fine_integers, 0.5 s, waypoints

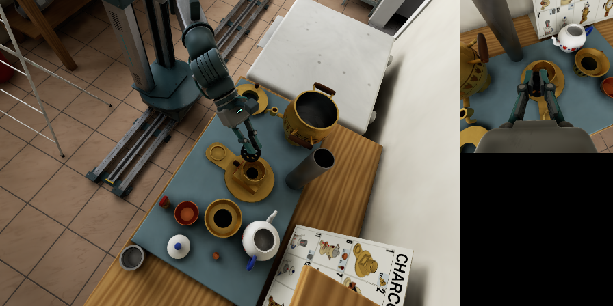R 733 -540 157, 76 -26 -59, -32 -95 0, 11. Camera 746 -832 718, -10 39 -91, 88 47 11
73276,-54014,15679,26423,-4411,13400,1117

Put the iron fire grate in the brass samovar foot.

76607,-57133,14600,26297,-4515,13458,7
